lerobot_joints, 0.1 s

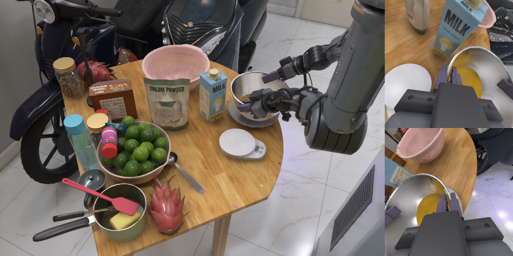R joints -34 35 -38 90 34 -4 53, 231 -291 854, 77 1 -64, -19 -95 -24, 10. L joints -2 3 -81 65 45 -21 42, 273 -102 854, 70 -31 -64, -21 -95 23, 12. Torso joints 674. Base. Camera 124 706 1597, 27 -63 -73, -92 -39 0
{"right_j1.pos": -34.5, "right_j2.pos": 34.6, "right_j3.pos": -38.0, "right_j4.pos": 89.9, "right_j5.pos": 34.4, "right_j6.pos": -4.2, "right_j7.pos": 52.7, "right_grip.pos": 11, "left_j1.pos": -1.9, "left_j2.pos": 3.5, "left_j3.pos": -81.3, "left_j4.pos": 65.5, "left_j5.pos": 45.0, "left_j6.pos": -20.7, "left_j7.pos": 42.2, "left_grip.pos": 13, "t1.pos": 674.3, "forward.pos": 0.0, "left.pos": 0.0, "turn_left.pos": 0.0}

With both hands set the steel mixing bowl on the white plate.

{"right_j1.pos": -33.0, "right_j2.pos": 33.9, "right_j3.pos": -37.6, "right_j4.pos": 86.5, "right_j5.pos": 33.2, "right_j6.pos": -2.5, "right_j7.pos": 54.3, "right_grip.pos": 0, "left_j1.pos": -1.4, "left_j2.pos": 0.6, "left_j3.pos": -80.2, "left_j4.pos": 60.3, "left_j5.pos": 43.7, "left_j6.pos": -19.2, "left_j7.pos": 44.2, "left_grip.pos": 0, "t1.pos": 674.5, "forward.pos": -0.1, "left.pos": -0.2, "turn_left.pos": 0.0}
